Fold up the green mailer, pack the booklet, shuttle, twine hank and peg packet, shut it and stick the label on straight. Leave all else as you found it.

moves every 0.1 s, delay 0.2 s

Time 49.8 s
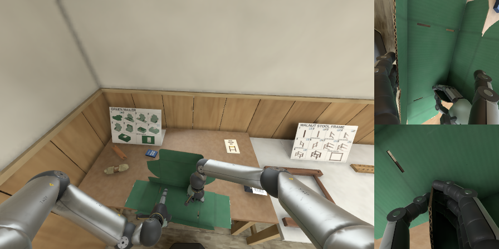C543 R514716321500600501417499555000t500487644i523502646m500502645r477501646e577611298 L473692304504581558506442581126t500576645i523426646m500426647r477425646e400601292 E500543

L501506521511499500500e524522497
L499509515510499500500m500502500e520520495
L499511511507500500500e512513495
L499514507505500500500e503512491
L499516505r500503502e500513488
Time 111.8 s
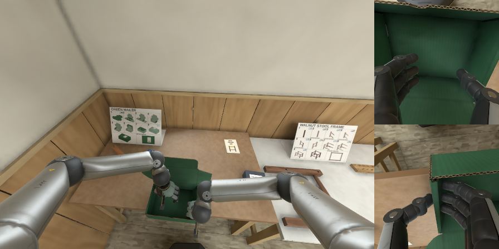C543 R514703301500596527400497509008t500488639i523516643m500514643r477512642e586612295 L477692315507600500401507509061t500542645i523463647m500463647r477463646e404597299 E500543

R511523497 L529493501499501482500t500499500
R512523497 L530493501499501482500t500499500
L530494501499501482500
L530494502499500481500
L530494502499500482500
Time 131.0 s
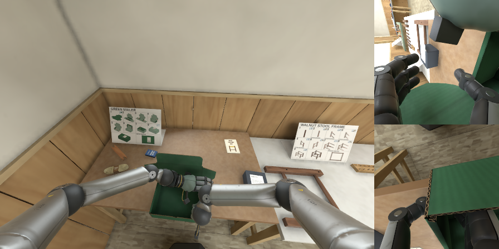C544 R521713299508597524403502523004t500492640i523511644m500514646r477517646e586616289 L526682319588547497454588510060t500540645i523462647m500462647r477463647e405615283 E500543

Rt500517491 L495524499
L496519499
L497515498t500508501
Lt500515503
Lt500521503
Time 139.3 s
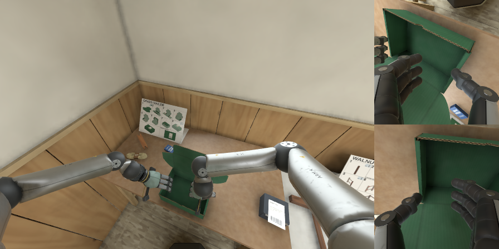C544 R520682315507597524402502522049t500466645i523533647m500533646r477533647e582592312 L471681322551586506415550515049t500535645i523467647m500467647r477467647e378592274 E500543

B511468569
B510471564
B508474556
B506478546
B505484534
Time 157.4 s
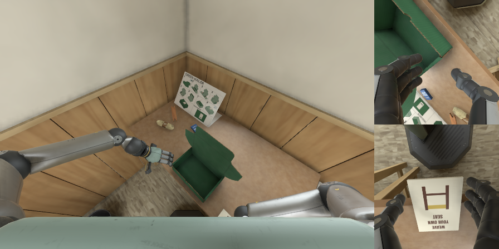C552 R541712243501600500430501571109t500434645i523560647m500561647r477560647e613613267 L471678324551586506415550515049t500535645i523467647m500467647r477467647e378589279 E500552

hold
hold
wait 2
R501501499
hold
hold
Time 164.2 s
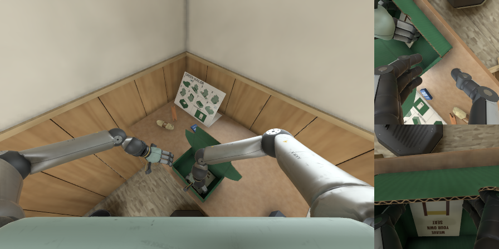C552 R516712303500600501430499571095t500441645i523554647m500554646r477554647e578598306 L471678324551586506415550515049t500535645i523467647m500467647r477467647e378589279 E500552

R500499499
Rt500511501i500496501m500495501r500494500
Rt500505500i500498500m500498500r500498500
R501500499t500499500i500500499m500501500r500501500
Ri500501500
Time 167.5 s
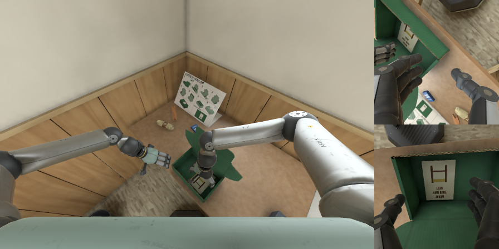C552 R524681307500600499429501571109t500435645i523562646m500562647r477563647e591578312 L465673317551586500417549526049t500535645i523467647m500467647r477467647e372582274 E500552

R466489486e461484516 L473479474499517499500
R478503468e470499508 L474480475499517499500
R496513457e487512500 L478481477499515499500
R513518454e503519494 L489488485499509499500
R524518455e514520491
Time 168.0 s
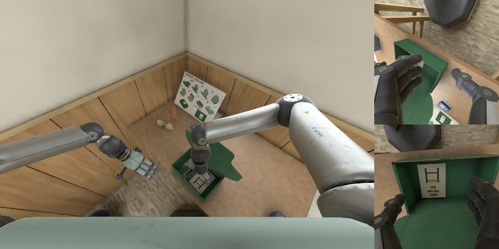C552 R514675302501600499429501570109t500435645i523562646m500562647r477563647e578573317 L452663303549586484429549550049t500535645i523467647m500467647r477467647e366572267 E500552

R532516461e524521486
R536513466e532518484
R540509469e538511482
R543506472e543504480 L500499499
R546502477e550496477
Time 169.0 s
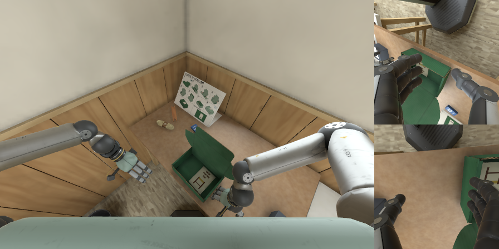C552 R553683273501600500429501570109t500435645i523562646m500562647r477563647e621578291 L449661301548585481432550554049t500535645i523467647m500467647r477467647e365572267 E500552

R541482507
R535481509
R529482510
R525484510
R523484511
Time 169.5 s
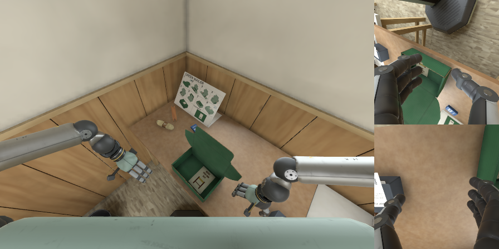C552 R576674277500600499429500570109t500435645i523562646m500562647r477563647e641564265 L449661302548586481432550554049t500535645i523467647m500467647r477467647e364572267 E500552

R522485510
R514491505
hold
hold
hold
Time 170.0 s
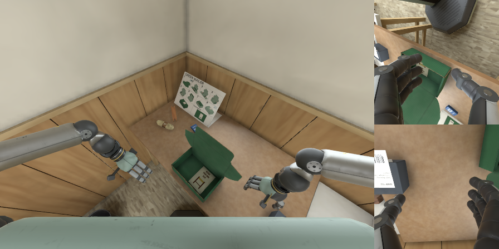C552 R586667281500600499429500570109t500435645i523562646m500562647r477563647e645559255 L449661302548585481432550554049t500535645i523467647m500467647r477467647e364572267 E500552

hold
R500499499
R499499499 L499499499
hold
hold
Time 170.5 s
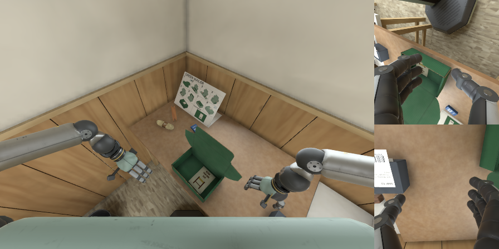C552 R586667281500600499429500570109t500435645i523562646m500562647r477563647e645559255 L449661302548585481432550554049t500535645i523467647m500467647r477467647e364572267 E500552

L499500499
hold
R500500499
R500504499e499503503 L500504499e501504502
R500511499e499511503 L500511499e501512502
R500518499e500519501 L500518499e501520501
R500524499e499523502 L500524499e501524501
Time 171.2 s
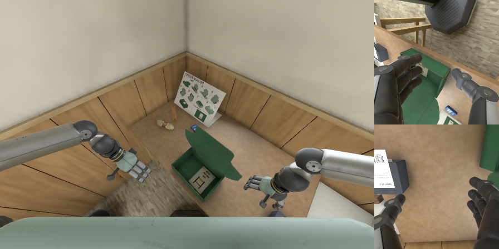C552 R585668282500600499429500570109t500435645i523562646m500562647r477563647e644559256 L448661302548586481432550554049t500535645i523467647m500467647r477467647e364572267 E500552

R500527499e499524503 L500527499e501524502
R500526499e499525503 L500526499e501525502
R500523499e500524501 L500522499e501524501
R500521499e500523501 L500522499e501523501
R500521498e500523501 L500522499e501523501
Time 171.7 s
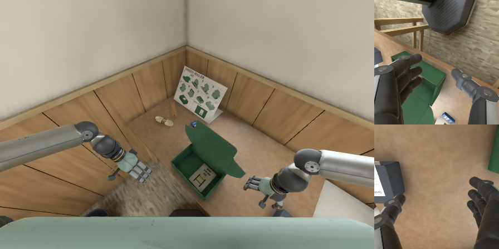C552 R585669281500600499429501570109t500435645i523562646m500562647r477563647e644559257 L448662302548585481432550554049t500535645i523467647m500467647r477467647e365572267 E500552

R500518499e500522500 L500518499e500521500
R500511500e500517499 L500511499e499516500
L500503499
hold
R500500499
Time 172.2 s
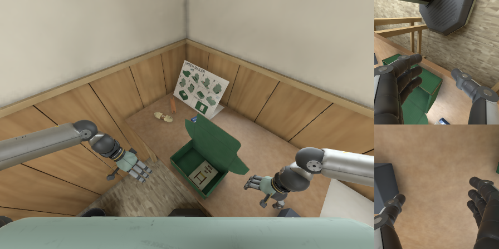C552 R585666281500600499429500570109t500435645i523562646m500562647r477563647e645558256 L448660302548585481432550554049t500535645i523467647m500467647r477467647e364571267 E500552

hold
hold
B500501498
B502505492
B505511481
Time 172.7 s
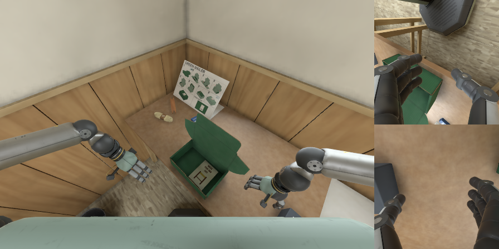C552 R585667281500600499429500570109t500435645i523562646m500562647r477563647e644558256 L448660302548586481432550554049t500535645i523467647m500467647r477467647e364571267 E500552

B508517469
B510523458
B513529449
B515533440
B517536433
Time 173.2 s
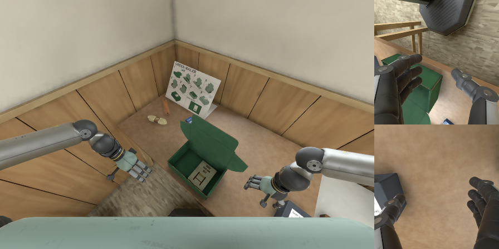C552 R585667282500600499429500570109t500435645i523562646m500562647r477563647e644558257 L448660302548586481432550554049t500535645i523467647m500467647r477467647e364571268 E500552

B519539427
B520542424
B521543421
B521543421
B520542423
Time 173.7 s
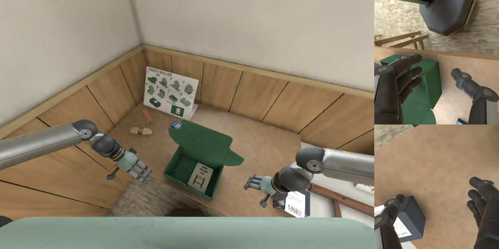C552 R585667282500600499429500570109t500435645i523562646m500562647r477563647e644558256 L448660302548586481432550554049t500535645i523467647m500467647r477467647e364571268 E500552

B519540426
B518537431
B516533438
B514529446
B511525455
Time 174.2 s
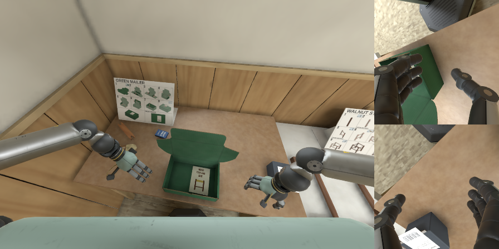C552 R586667281500600499429501570109t500435645i523562646m500562647r477563647e645558256 L449660302548585481432550554049t500535645i523467647m500467647r477467647e365571267 E500552

B508520465
B505513476
B503507488
hold
hold
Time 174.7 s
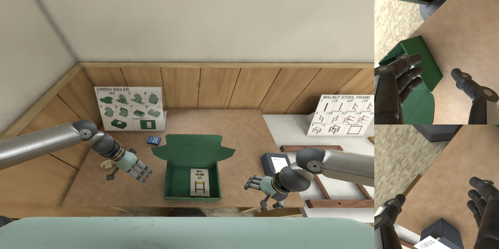C552 R586667281500600499429501570109t500435645i523562646m500562647r477563647e645558256 L449660302548585481432550554049t500535645i523467647m500467647r477467647e365571267 E500552

hold
hold
hold
hold
hold
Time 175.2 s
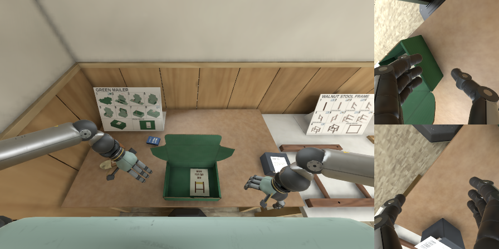C552 R585667281500600499429500570109t500435645i523562646m500562647r477563647e644558256 L448660302548586481432550554049t500535645i523467647m500467647r477467647e364571267 E500552

L499501501501502500500
L496504505502504500500
L493507509504506500500
L491509512506509500500e504499509
L488511515507512500500e505499511
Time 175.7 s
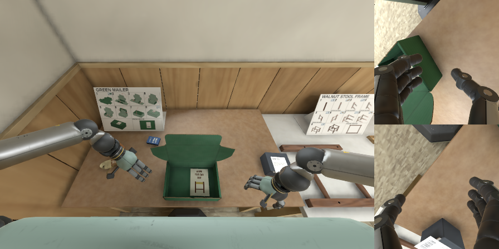C552 R585667281500600499429500570109t500435645i523562646m500562647r477563647e644558256 L447662304547586481435549559049t500535645i523467647m500467647r477467647e365572269 E500552

L485513519508514500500e506499513
L481516521509516500500e507498514
L477516525510518501500e508497516
L474516527511520502500e509497517
L470515529512522503500e510495519
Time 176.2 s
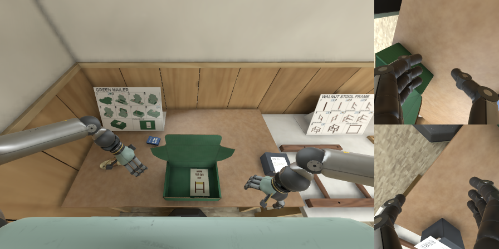C552 R585667281500600499429500570109t500435645i523562646m500562647r477563647e644558256 L438670315542589482455538581049t500535645i523467647m500467647r477467647e368570275 E500552

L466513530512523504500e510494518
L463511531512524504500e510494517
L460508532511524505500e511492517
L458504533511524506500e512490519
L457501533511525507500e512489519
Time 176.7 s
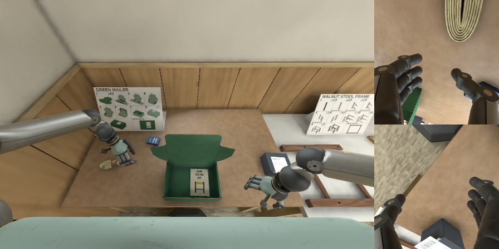C552 R585667281500600499429500570109t500435645i523562646m500562647r477563647e645558256 L418677332529595486493516598049t500535645i523467647m500467647r477467647e373567284 E500552

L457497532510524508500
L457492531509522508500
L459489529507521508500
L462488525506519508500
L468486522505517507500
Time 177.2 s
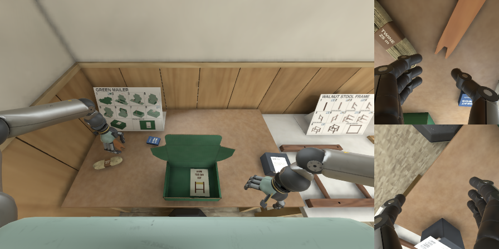C552 R585667281500600499429500570109t500435645i523562646m500562647r477563647e645558256 L394675350512599494534502594049t500535645i523467647m500467647r477467647e379562292 E500552

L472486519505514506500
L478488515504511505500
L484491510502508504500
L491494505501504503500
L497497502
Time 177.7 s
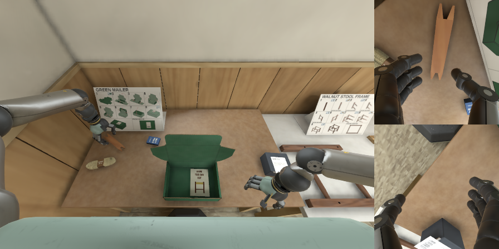C552 R586667281500600499429500570109t500435645i523562646m500562647r477563647e645558256 L380669359501600499556500583049t500535645i523467647m500467647r477467647e381558296 E500552

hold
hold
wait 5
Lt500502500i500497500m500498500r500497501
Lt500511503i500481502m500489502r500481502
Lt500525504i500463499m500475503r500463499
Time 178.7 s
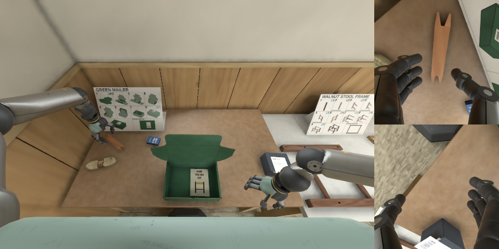C552 R586667281500600499429500570109t500435645i523562646m500562647r477563647e645558256 L379669360500600500557500583050t500535645i523467647m500467647r477467647e382558296 E500552

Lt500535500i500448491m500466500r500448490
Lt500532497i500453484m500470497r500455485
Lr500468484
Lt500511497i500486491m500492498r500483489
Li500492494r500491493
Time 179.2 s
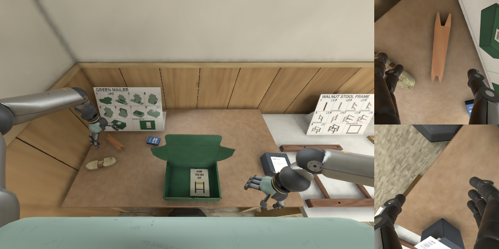C552 R586667281500600499429500570109t500435645i523562646m500562647r477563647e645558256 L379669360500600500556500583125t500572646i523407636m500429647r477407636e382558296 E500552

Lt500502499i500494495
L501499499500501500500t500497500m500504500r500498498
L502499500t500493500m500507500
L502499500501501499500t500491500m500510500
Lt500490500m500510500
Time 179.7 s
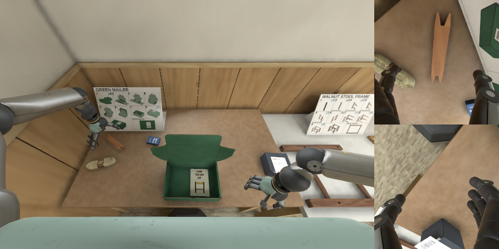C552 R586667281500600499429500570109t500435645i523562646m500562647r477563647e645558256 L380669360500600500557500582124t500572645i523398629m500430647r477398629e382558296 E500552

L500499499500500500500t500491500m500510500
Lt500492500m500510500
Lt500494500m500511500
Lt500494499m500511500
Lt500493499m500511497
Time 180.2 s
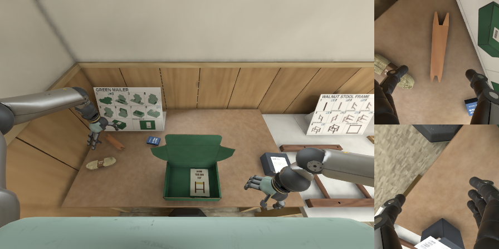C552 R586667281500600499429500570109t500435645i523562646m500562647r477563647e645558256 L380669361500600500557500582095t500559646i523398629m500446647r477398629e382558296 E500552

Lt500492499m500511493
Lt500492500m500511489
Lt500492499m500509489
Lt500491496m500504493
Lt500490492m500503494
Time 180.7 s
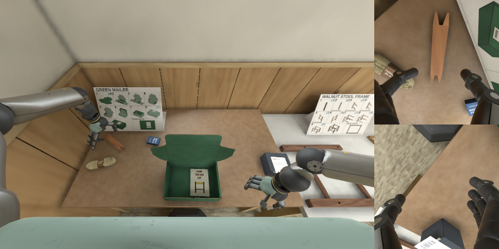C552 R586667281500600499429500570109t500435645i523562646m500562647r477563647e645558256 L380669361500600500558500582067t500549645i523398629m500465636r477398629e382558296 E500552

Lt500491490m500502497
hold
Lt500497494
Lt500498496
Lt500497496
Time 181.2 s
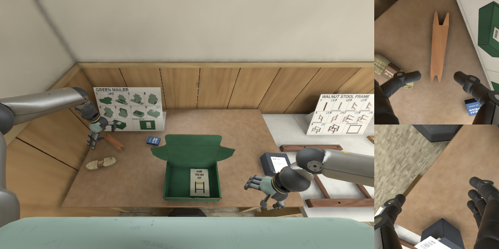C552 R586667281500600499429500570109t500435645i523562646m500562647r477563647e645558256 L380669361500600500557500582051t500536634i523398629m500468631r477398629e382558296 E500552

L501502498t500497500i500501501m500505498r500501501
L503518498t500501502i500499500m500500499r500499500
L506534498t500499500m500501500
L506538498500501500500t500500498m500498501
L504534499
